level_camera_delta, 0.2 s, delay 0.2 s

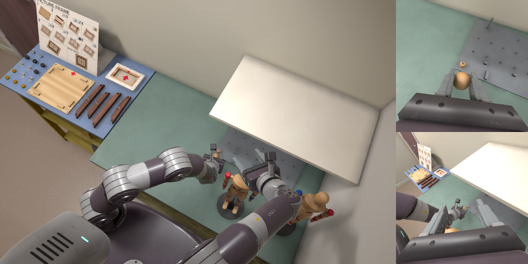R 161 841 319, -29 57 77, 93 -1 36, 67. L 89 1210 468, 21 74 64, 94 2 -34, 36. Base. Camera 1284, 0 90 44, 100 0 0

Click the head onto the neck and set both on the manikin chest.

R500500500 L505500513500500500490 B500500500
